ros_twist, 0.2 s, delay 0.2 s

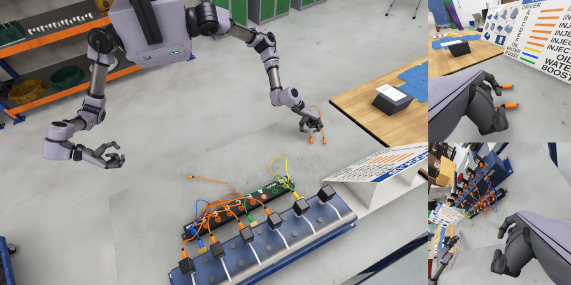R 455 -200 273, -48 86 -18, 67 23 -71, 12, tips 16 27 108, 23 65 109, 5 43 74, -11 40 66, -27 38 59. L 362 639 40, 51 -7 -86, -8 -100 3, 12, tips 16 -27 108, 23 -66 109, 5 -44 74, -11 -40 66, -27 -38 59. Base. Camera 976 189 893, -61 -3 -79, 12 98 -13

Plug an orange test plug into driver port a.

right_twist: {linear: {x: 0.000, y: 0.000, z: 0.000}, angular: {x: 0.00, y: 0.00, z: 0.00}}
right_gripper: {position: 0.012}
right_thumb: {thumb_x: 0.000, thumb_y: 0.000, thumb_z: 0.000}
right_index: {index_x: 0.000, index_y: 0.000, index_z: 0.000}
right_middle: {middle_x: 0.000, middle_y: 0.000, middle_z: 0.000}
right_ring: {ring_x: 0.000, ring_y: 0.000, ring_z: 0.000}
right_little: {little_x: 0.000, little_y: 0.000, little_z: 0.000}
left_twist: {linear: {x: 0.000, y: -0.002, z: -0.003}, angular: {x: -0.03, y: -0.01, z: 0.02}}
left_gripper: {position: 0.012}
left_thumb: {thumb_x: 0.000, thumb_y: 0.000, thumb_z: 0.000}
left_index: {index_x: 0.000, index_y: 0.000, index_z: 0.000}
left_middle: {middle_x: 0.000, middle_y: 0.000, middle_z: 0.000}
left_ring: {ring_x: 0.000, ring_y: 0.000, ring_z: 0.000}
left_little: {little_x: 0.000, little_y: 0.000, little_z: 0.000}
cmd_vel: {linear: {x: 0.000, y: 0.000}, angular: {z: 0.00}}
